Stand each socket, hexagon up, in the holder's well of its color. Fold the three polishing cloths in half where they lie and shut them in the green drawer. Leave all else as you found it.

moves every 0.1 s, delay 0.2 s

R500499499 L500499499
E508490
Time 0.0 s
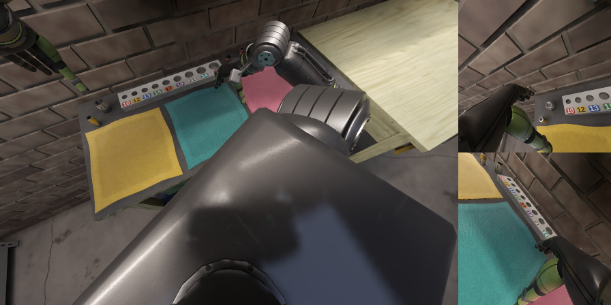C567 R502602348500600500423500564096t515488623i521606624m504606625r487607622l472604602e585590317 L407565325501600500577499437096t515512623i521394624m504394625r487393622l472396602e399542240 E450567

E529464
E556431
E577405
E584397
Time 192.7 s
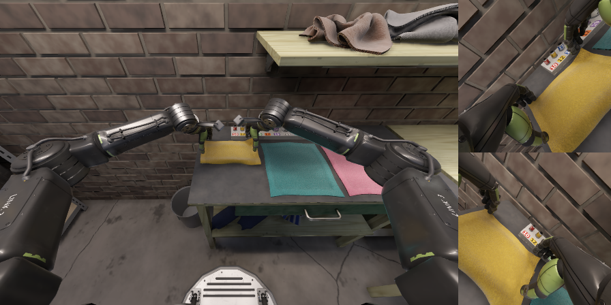C545 R524604369499600502479498598072t514503625i521591626m504590625r487591622l472592608e593564301 L477607367500600501481501402070t515496624i521411625m504411625r487410622l472408608e408563298 E500545

R499491501497498499500 L502498493494502502500
R500491500497498499500 L502498493494502501500
R500492500497498499500 L502500495495501501500
R500493501 L502503497497501501500
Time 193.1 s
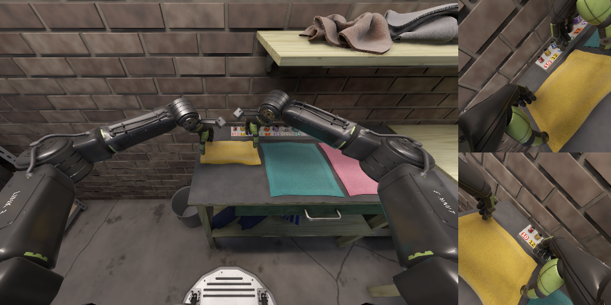C545 R523602371501600497477503597072t514503625i521591626m504590625r487591622l472592608e591562303 L479607364498600492478492403070t515496624i521411625m504411625r487410622l472408608e410562300 E500545

R500495500499499500500 L501503498498500500500
R500497499
L500499499500500500500
hold
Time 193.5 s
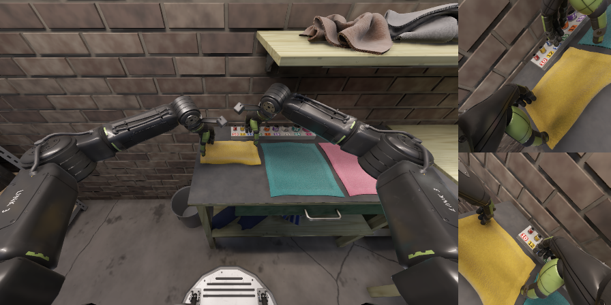C545 R524599372502600494475506597072t514503625i521591626m504590625r487591622l472592608e589560303 L479608362497599486477486404070t515496624i521411625m504411625r487410622l472408608e411562300 E500545

Rt501501500i500499500m500499500r500499500
R500502499499500500500t501503500 L500499501
R499506499498500499500t501500500 L500499505
R498509499497501499500t500502500i500499500m500499500 L500499508499500500500
R498510499496501499500t500499500 L500499509
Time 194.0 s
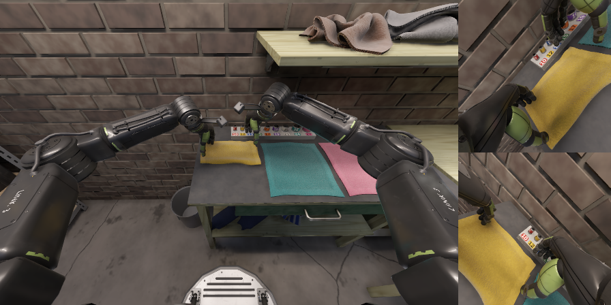C545 R524599372501600493475507597071t515504625i521590626m504590625r487591622l472592608e589560304 L479608363497599486477486404070t515496624i521411625m504411625r487410622l472408608e411562301 E500545

R498511499496500499500 L500499510499500501500
R497511499496500499500 L500499510499500501500
R498511499496500499500 L500500509
R498511498497500499500m500501500 L500503507499500500500
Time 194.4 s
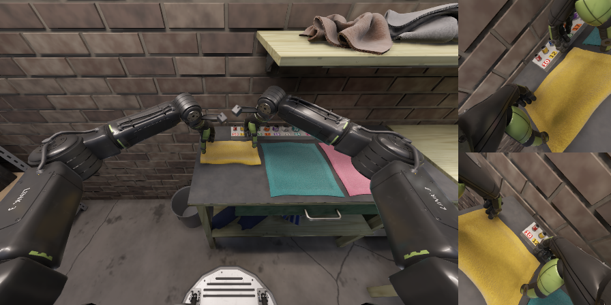C545 R523605371503599487476514596070t515504625i521589625m504589625r487590622l472592608e586562305 L479608367496599484477484404070t515496624i521411625m504411625r487410622l472408608e415561302 E500545

R499510498 L500506505
R500509499 L500506502
R500505500 L500504500
R500501499
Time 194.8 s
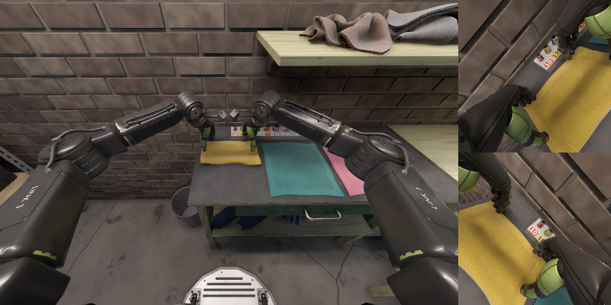C545 R522610371504598483476518595070t515504625i521589625m504590625r487590622l472592608e584565305 L479610370496598483477482404070t515496624i521411625m504411625r487410622l472408608e417562303 E500545

hold
hold
hold
hold
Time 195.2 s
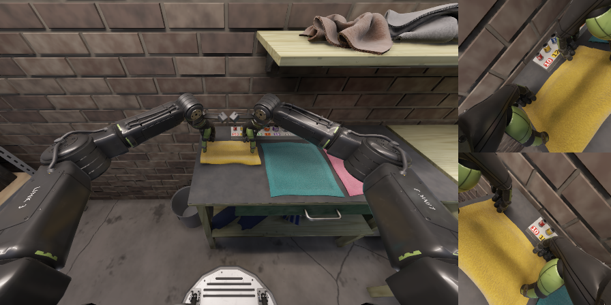C545 R522611371504598483476517595070t515504625i521589625m504590625r487590622l472592608e584565305 L479611371496598483477483404070t515496624i521411625m504411625r487410622l472408608e417563303 E500545

R500500499 L500500499
hold
R500501499 L500500499
R500501499 L500500499
L500501499
R500500499
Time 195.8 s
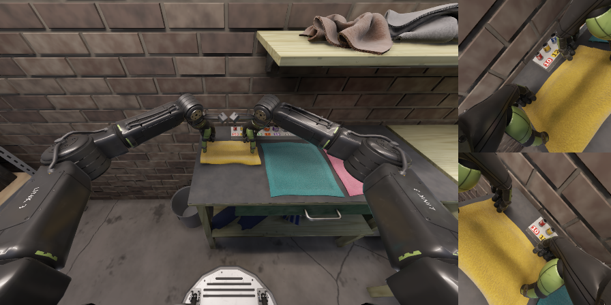C545 R522612371504598483476517595070t515504625i521589625m504590625r487590622l472592608e584565305 L479611371496598483477483404070t515496624i521411625m504411625r487410622l472408608e417563303 E500545

R500501498 L500500499
R500501497 L500500497
R500500495 L500501495
R500501494m500499500 L500501494
